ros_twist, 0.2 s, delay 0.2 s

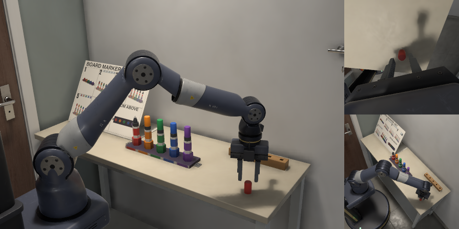R 434 -438 56, 0 0 -100, 39 -92 0, 38. Base. Camera -559 -887 693, 75 55 -37, 59 -81 -3

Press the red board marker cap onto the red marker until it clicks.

twist: {linear: {x: 0.004, y: 0.002, z: -0.058}, angular: {x: 0.00, y: 0.00, z: 0.00}}
gripper: {position: 0.038}
cmd_vel: {linear: {x: 0.000, y: 0.000}, angular: {z: 0.00}}
